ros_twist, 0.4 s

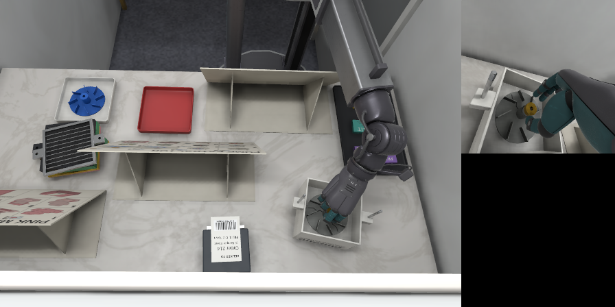R 855 27 123, 0 -1 -100, 81 -58 1, 40, tips 15 20 122, 24 75 123, 6 75 123, -9 32 78, -18 32 70. Base. Camera 1032 -267 902, -40 4 -92, 3 100 3

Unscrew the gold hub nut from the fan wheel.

twist: {linear: {x: 0.000, y: -0.001, z: -0.033}, angular: {x: 0.00, y: 0.00, z: 0.00}}
gripper: {position: 0.040}
thumb: {thumb_x: 0.000, thumb_y: 0.000, thumb_z: 0.000}
index: {index_x: 0.000, index_y: 0.000, index_z: 0.000}
middle: {middle_x: 0.000, middle_y: 0.000, middle_z: 0.000}
ring: {ring_x: 0.000, ring_y: 0.000, ring_z: 0.000}
little: {little_x: 0.000, little_y: 0.000, little_z: 0.000}
cmd_vel: {linear: {x: 0.000, y: 0.000}, angular: {z: 0.000}}
